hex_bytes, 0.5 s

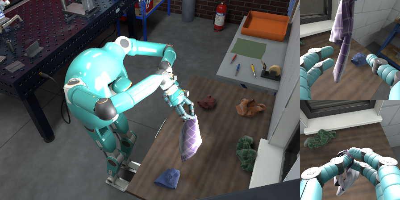R 157 922 824, 58 70 -41, -57 -1 -82, 0, tips 0 -5 142, 12 6 145, -12 5 144. L 99 991 982, 23 35 -91, -94 -16 -30, 55, tips 0 37 146, 12 -35 147, -12 -35 147. Base. Camera 2078, -3 70 71, 100 4 0

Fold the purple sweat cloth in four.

83B8118515DD7E2A24FFF80080080080080080080080080086575F86F81B8027F68F7800800800800800800800800800800800800
